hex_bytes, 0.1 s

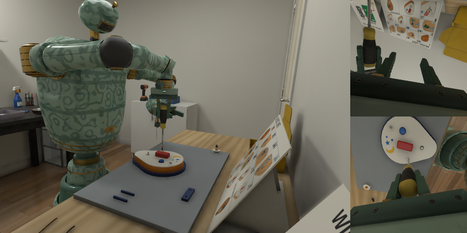R -44 169 867, -1 100 -1, -100 -1 -4, 29. L 11 182 958, 59 6 -81, 81 0 59, 56. Base. Camera 1150, 1 19 98, 100 -4 0

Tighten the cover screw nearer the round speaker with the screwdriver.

8027F67FC807800544D3E8008008008008008007CD800800800
